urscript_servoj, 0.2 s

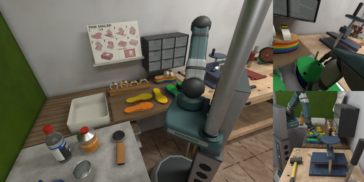R joints 79 33 134 -29 34, 183 -463 954, 37 -10 -93, -27 -96 0, 50, tips 15 3 125, 15 91 125, 7 45 63. Torso joints 731. Base. Camera -6 635 1581, 46 -70 -54, -86 -51 -6
servoj([1.3760, 0.5795, 2.3305, -0.5062, 0.5994])
rq_move(121)
set_thumb([0.015, 0.003, 0.125])
set_index([0.015, 0.091, 0.125])
set_middle([0.007, 0.045, 0.063])
set_torso([0.731])
set_base([0.000, 0.000, 0.0000])

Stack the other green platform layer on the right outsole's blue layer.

servoj([1.3760, 0.5903, 2.3264, -0.5119, 0.5987])
rq_move(127)
set_base([0.000, 0.000, 0.0003])
